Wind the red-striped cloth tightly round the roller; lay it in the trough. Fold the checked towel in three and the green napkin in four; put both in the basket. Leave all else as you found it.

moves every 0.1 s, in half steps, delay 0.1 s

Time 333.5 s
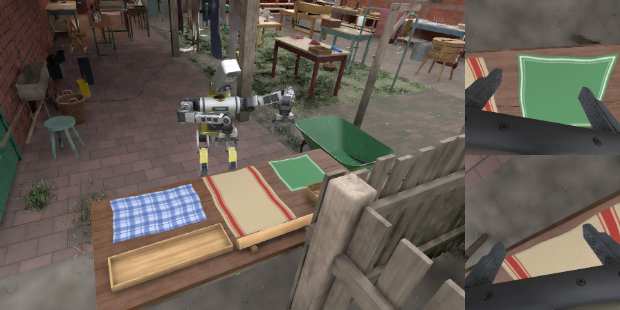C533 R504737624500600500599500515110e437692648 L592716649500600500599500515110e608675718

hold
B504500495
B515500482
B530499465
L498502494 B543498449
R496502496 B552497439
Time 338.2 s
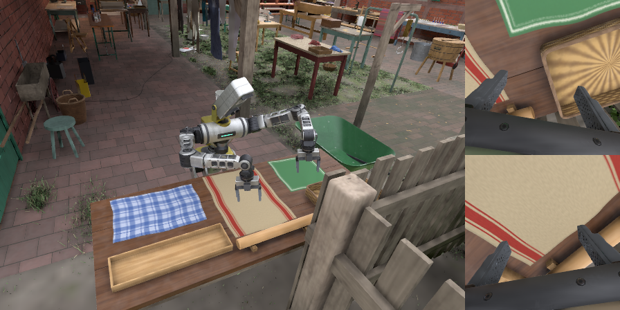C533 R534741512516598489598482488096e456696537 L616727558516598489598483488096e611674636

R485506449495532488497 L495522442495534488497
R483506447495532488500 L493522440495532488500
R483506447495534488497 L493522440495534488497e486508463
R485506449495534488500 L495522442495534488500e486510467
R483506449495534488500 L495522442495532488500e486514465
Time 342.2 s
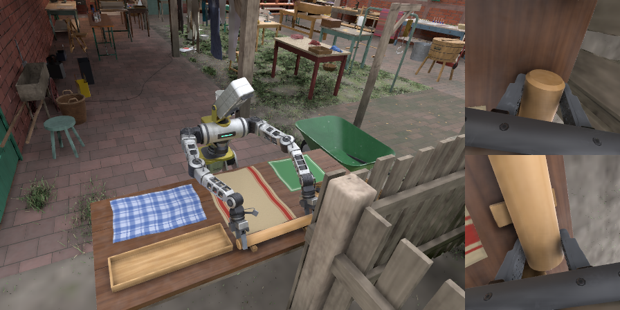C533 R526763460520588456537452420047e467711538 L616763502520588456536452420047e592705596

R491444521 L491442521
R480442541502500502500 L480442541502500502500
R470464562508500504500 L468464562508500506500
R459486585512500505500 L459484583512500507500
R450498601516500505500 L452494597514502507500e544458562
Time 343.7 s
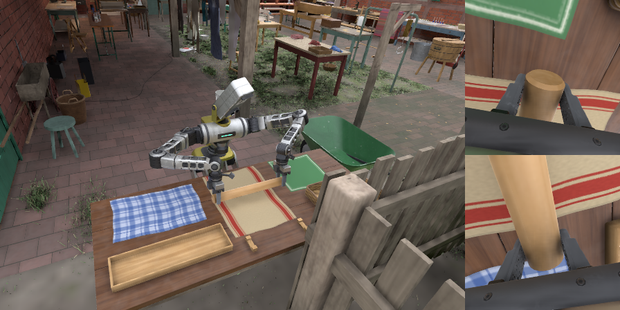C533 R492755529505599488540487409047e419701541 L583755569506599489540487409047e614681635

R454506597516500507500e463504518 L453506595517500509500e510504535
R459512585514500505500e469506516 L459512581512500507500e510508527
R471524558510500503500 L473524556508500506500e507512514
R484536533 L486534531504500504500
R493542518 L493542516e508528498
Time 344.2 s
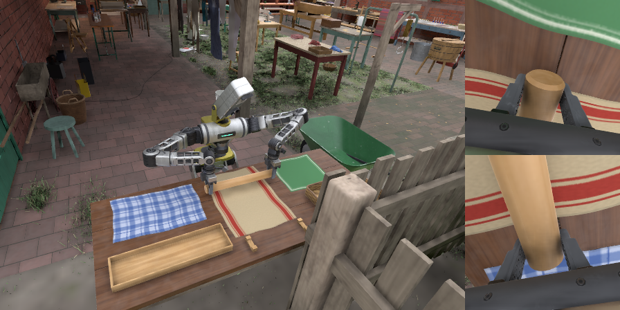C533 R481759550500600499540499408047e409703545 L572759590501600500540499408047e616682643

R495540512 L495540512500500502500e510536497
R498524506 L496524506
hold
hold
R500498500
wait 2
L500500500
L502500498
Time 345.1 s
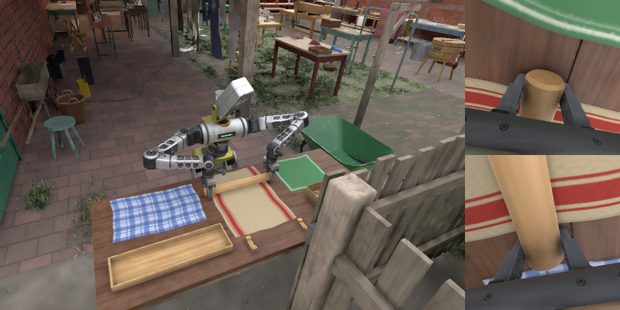C533 R480766552500600500540500408047e409706546 L571766592501600500540500408047e618688642

hold
hold
hold
R500498500500500498515 L500500500500500502515
R500492500 L500492500
R500462500 L500462502
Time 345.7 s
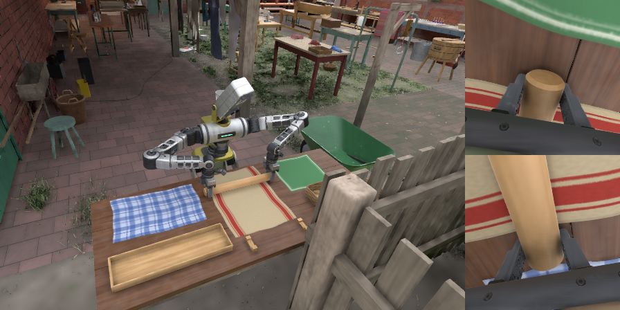C533 R480766552500600500540500408049e409706546 L571766592500600500540500408059e618688642

R500436504 L496436502
R509438518 L476438503
R520456533 L454456507
R529478550 L432478510
R533494558 L423494513e471466444
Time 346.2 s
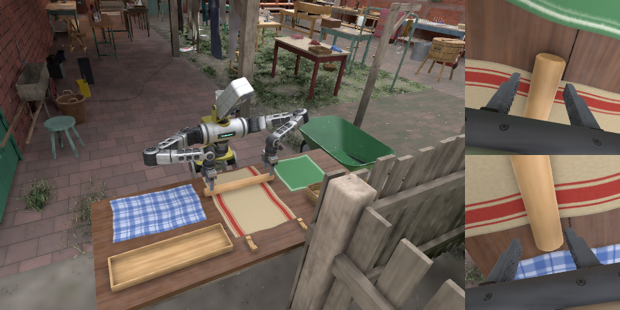C533 R482753556501600500540499408062e411701545 L566753593500600500540500408062e616683642

R522500539 L448500509
L482500503
hold
hold
B499500500
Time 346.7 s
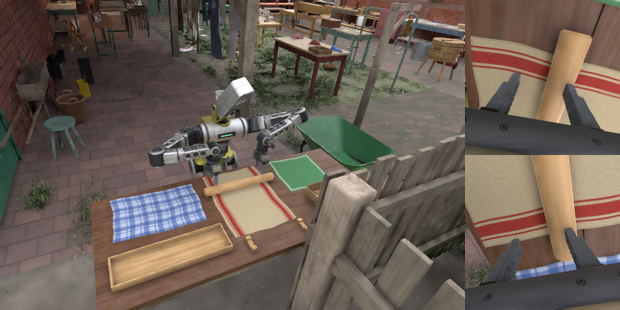C533 R487752564500600500540499408062e418699541 L556752594500600500540500408062e612678634

B490500500
B475500500
B461500500
B455500500
B458500500
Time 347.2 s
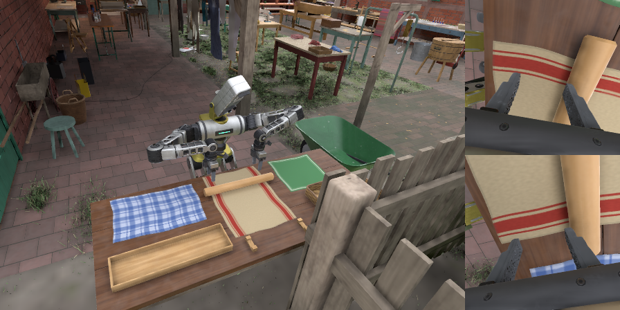C533 R482752575500600500540500408062e414699550 L551752605500600500540500408062e608678643

B468500500
B484500500
hold
hold
hold
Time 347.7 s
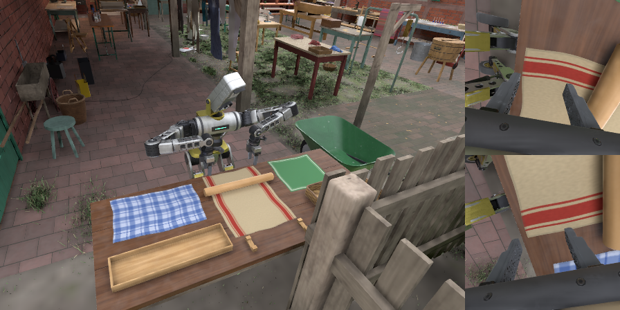C533 R477752585500600500540499408062e408699563 L546752616500600500540500408062e602678656

hold
hold
R502532498 L500532498
R502562498 L502562498
R502568496 L502568496
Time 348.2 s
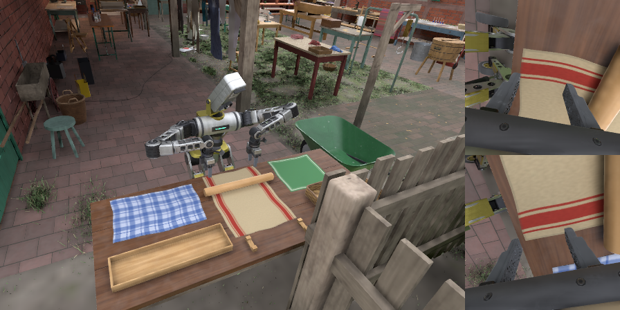C533 R477757585500600500540500408062e408701562 L546757615500600500540500408062e603679654

R502558498500498500500 L500558498
R502542500 L500542500
R500526500500500500500 L500526500e495504488
L500512500e498500494
R498508500
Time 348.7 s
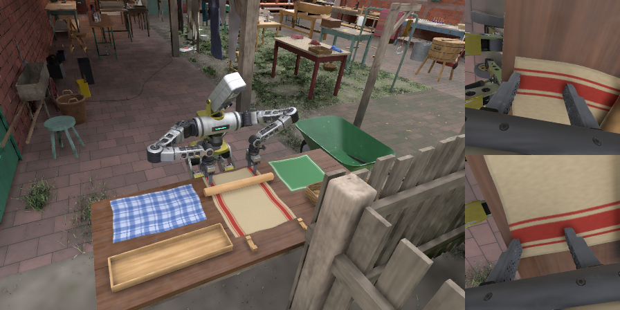C533 R478768584500600500541500409062e409708562 L546768615500600500540500408062e603685649

L500508500500498500500
hold
hold
R502508494500500500490 L504508492500500500490
R505508486500500500490 L507506486500500500490
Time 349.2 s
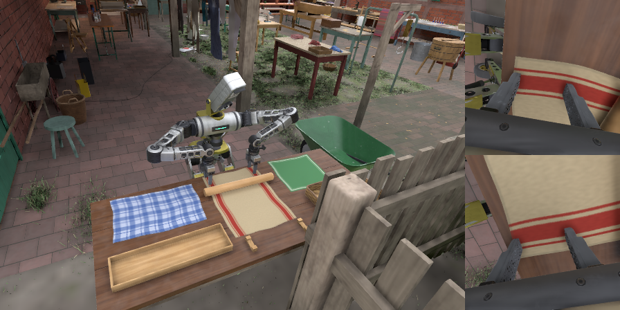C533 R478768584500600500541500409062e409708562 L546768615500600500540500409062e603685649

R507508482500500500490 L509506483500500500490
R507508482500500500490 L509508481500500500490
R507508482500500500490 L509506481500500500490
R507508482500502500490 L509506481500500500490
R507508482500502500490 L509506481498500500490
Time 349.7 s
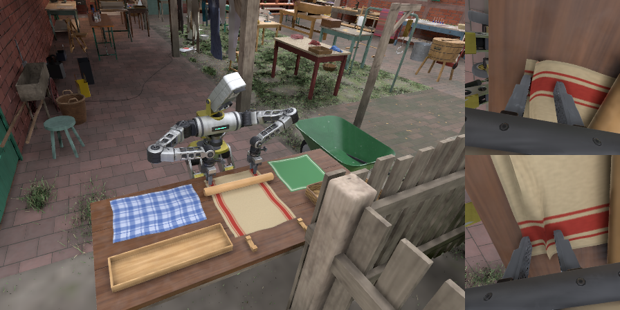C533 R480768580500600500541500409032e410708561 L548768610500600500540501408032e603685648

R507508482500500500490 L509508483500500500490
R503508488500500500490 L507508488500500500490
R502508494500500500490 L504508492500500500490
R500508496500500500493 L502508496500500498492
R500508496500500502494 L502508498500500498493
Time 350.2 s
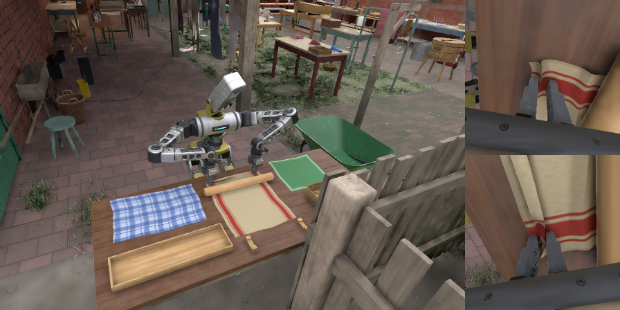C533 R481768577500600500541500409004e411708561 L549768608500600500540500408007e603686648

R500508498500500502495
L502508500500498500495
hold
L502508500500500500500
hold
hold
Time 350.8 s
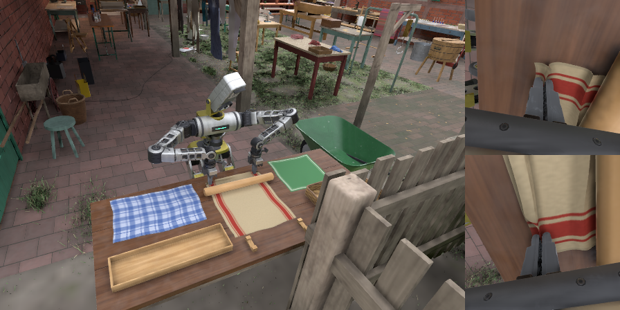C533 R481768577500600500541500409002e411708561 L549768608500600500541500409002e603686647

R501480490 L507480490
R505454480e498472500 L513454481e498492506
R510440473e502466500 L513440475e495470512
R512444471500500500500e508470500 L514444471
R516452463 L518452461
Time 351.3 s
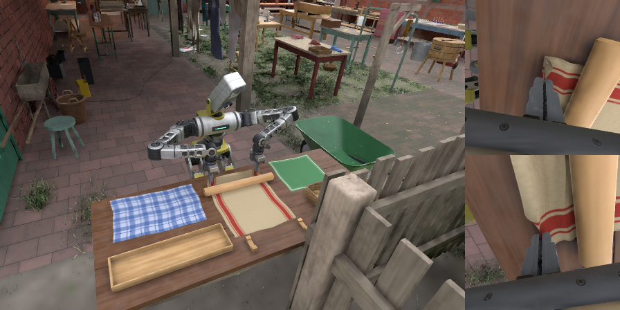C533 R483759573500600500541500409002e411703561 L551759603500600500541500409002e602683649

R519460453 L521460455
R521472449 L523472449
R523484447 L525484446
R523504445 L525504444e488502473
R523518445 L525518444e488506469
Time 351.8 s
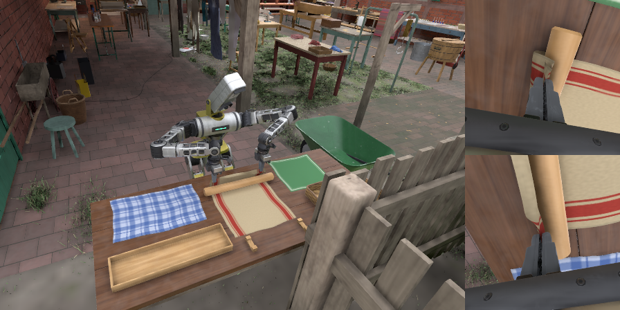C533 R489750559500600501541500409002e416700560 L557750590500600500541500409002e600681647

R521520447 L523518449
R519514453 L521514455
R518508459 L518508459
R516504461 L518504463
R516502463 L516502465
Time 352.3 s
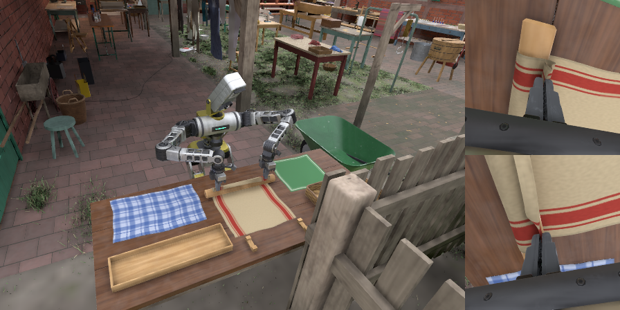C533 R494754546500600500541500409002e422701558 L563754577500600500541500409002e597683639

R516502463500500500524 L516502465500500500525
R516502461 L518502461
R520500457498500500520 L519500455500500500524e480504473
R523498451 L521498451
R519496451500500500514 L523496453500500500513
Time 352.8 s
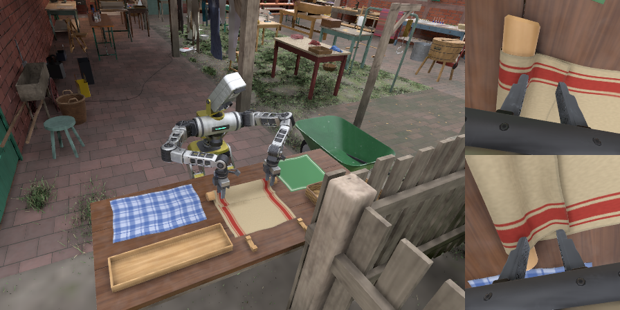C533 R500754534500600500541500409040e432702557 L569754564500600501541501409041e592686631

R502490472504500502500 L523490481504500502500
R480482497508500504515 L521482515506500504515
R461476522512500503500 L519476549510500505500
R448474539514500505515 L518474569514500505516
R443472545514500507500 L517472577516500505500e527482547
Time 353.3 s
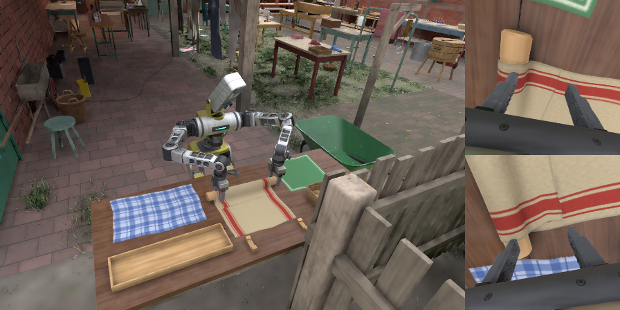C533 R493749534496600509541510409084e429700557 L574749570496600509540509409085e595686635

R446474543514500507500 L516474573516500507500e525484545
R465484526 L511484545
R488496509504500502500
hold
hold
